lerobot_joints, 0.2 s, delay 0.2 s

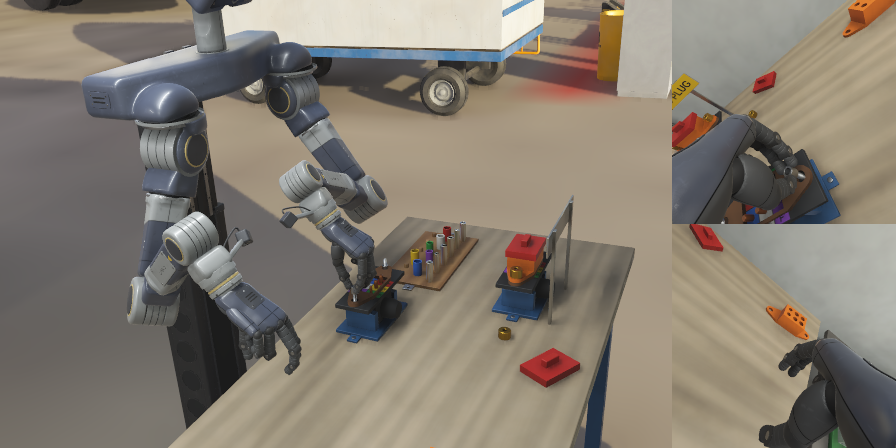R joints 89 25 -51 116 40 -95 -19, 383 -393 1006, 0 0 -100, 100 1 0, 69, tips 15 5 125, 24 88 126, 6 89 126, -10 40 66, -21 39 60. L joints -5 36 -69 106 -2 -108 73, 369 -67 974, 0 0 -100, -100 -1 0, 6, tips 14 -35 124, 24 -56 125, 6 -55 125, -10 -42 57, -22 -42 52. Torso joints 666. Base. Camera 992 -1176 1668, -47 79 -40, 87 48 -7
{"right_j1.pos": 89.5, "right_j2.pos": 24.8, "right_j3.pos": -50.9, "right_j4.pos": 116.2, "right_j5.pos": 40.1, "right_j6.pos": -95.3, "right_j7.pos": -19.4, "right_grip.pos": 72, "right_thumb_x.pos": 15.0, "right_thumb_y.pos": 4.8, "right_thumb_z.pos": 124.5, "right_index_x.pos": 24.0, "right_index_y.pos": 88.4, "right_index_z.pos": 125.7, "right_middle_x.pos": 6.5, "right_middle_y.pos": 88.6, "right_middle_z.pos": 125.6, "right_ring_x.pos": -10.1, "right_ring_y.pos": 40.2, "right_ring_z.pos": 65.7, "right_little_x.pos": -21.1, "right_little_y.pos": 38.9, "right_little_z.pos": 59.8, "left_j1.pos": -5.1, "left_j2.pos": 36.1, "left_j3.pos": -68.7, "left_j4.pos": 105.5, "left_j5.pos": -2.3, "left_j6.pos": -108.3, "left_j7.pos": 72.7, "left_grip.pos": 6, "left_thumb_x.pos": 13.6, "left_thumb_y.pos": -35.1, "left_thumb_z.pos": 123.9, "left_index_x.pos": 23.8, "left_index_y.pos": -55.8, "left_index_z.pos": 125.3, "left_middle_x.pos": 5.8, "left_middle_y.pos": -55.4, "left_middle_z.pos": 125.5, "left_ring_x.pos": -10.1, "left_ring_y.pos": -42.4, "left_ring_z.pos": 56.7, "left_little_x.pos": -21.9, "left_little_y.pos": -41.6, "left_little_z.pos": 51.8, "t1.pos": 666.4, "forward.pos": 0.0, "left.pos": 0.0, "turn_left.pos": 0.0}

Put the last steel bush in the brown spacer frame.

{"right_j1.pos": 89.4, "right_j2.pos": 24.9, "right_j3.pos": -50.9, "right_j4.pos": 116.2, "right_j5.pos": 40.1, "right_j6.pos": -95.3, "right_j7.pos": -19.4, "right_grip.pos": 72, "right_thumb_x.pos": 14.9, "right_thumb_y.pos": 4.7, "right_thumb_z.pos": 124.6, "right_index_x.pos": 24.0, "right_index_y.pos": 88.6, "right_index_z.pos": 125.7, "right_middle_x.pos": 6.4, "right_middle_y.pos": 88.8, "right_middle_z.pos": 125.7, "right_ring_x.pos": -10.2, "right_ring_y.pos": 40.2, "right_ring_z.pos": 65.8, "right_little_x.pos": -21.5, "right_little_y.pos": 38.9, "right_little_z.pos": 60.0, "left_j1.pos": -3.4, "left_j2.pos": 34.0, "left_j3.pos": -71.1, "left_j4.pos": 104.0, "left_j5.pos": -3.9, "left_j6.pos": -105.2, "left_j7.pos": 73.4, "left_grip.pos": 0, "left_thumb_x.pos": 13.7, "left_thumb_y.pos": -40.9, "left_thumb_z.pos": 122.0, "left_index_x.pos": 23.1, "left_index_y.pos": -53.6, "left_index_z.pos": 124.3, "left_middle_x.pos": 5.7, "left_middle_y.pos": -52.0, "left_middle_z.pos": 124.0, "left_ring_x.pos": -10.6, "left_ring_y.pos": -42.1, "left_ring_z.pos": 56.1, "left_little_x.pos": -21.6, "left_little_y.pos": -41.5, "left_little_z.pos": 51.9, "t1.pos": 666.3, "forward.pos": -0.2, "left.pos": 0.0, "turn_left.pos": 0.0}
